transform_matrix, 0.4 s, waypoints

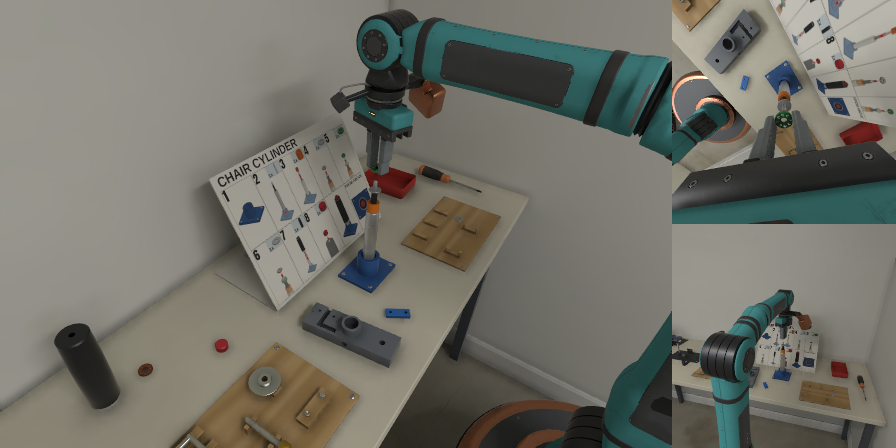R 602 133 1063, 0 0 -100, 100 -5 0, 23. Base. Camera 94 648 1455, 62 -51 -60, -62 -79 3
matrix: 0.054 0.999 -0.002 0.602 0.999 -0.054 -0.001 0.133 -0.001 -0.002 -1.000 1.063; gripper: 0.023
base: 0.000 0.000 0.000

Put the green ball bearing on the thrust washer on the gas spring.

matrix: 0.054 0.999 0.000 0.602 0.999 -0.054 0.000 0.133 0.000 0.000 -1.000 1.032; gripper: 0.000
